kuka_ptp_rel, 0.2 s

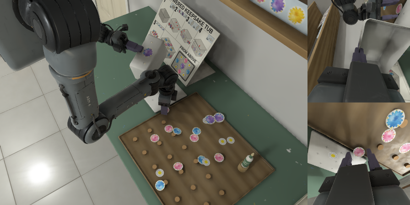R joints -12 0 -8 96 17 -84 45, 352 -210 34, 0 0 -100, -80 -59 0, 49. L joints 34 45 -96 98 22 22 -64, 385 -2 221, 35 -94 -5, 25 14 -96, 2. Torso joints 607. Base. Camera -89 -654 923, 38 45 -81, 76 -66 -1

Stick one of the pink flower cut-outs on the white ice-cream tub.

R: PTP_REL {A1 0.25, A2 -0.59, A3 0.56, A4 -1.80, A5 -0.34, A6 1.55, A7 -0.26}
R: GRIP(45.1)
L: GRIP(0.4)
